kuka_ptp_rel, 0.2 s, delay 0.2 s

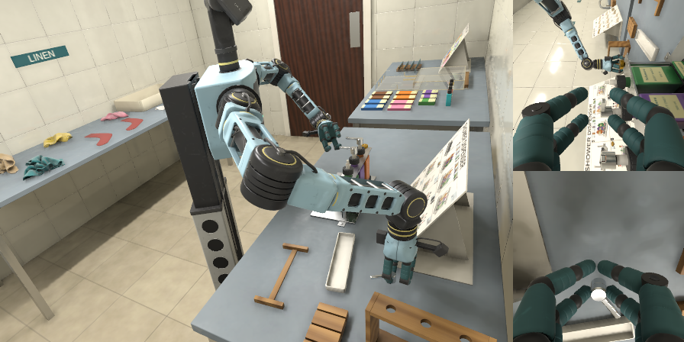R joints 62 81 -90 99 -99 64 -35, 399 -434 51, 0 0 -100, -57 -82 0, 1, tips 19 -11 128, 19 7 126, -19 16 131, -19 -16 131. L joints 75 65 -119 112 19 46 33, 358 64 205, 3 -100 0, 2 0 -100, 24, tips 19 20 131, 19 -20 131, -19 -20 131, -19 20 131. Torso joints 757. Base. Camera 153 -1004 686, -7 89 -46, 99 -1 -17

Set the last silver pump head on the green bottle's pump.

R: PTP_REL {A1 1.50, A2 -1.20, A3 2.11, A4 7.06, A5 -0.99, A6 4.63, A7 11.30}
R: GRIP(0.0)
R: SET_thumb({thumb_x 0.0, thumb_y -11.5, thumb_z 8.9})
R: SET_index({index_x 0.0, index_y 14.0, index_z 16.1})
R: SET_middle({middle_x 0.0, middle_y 11.2, middle_z 15.8})
R: SET_ring({ring_x 0.0, ring_y -11.4, ring_z 15.7})
L: GRIP(23.6)
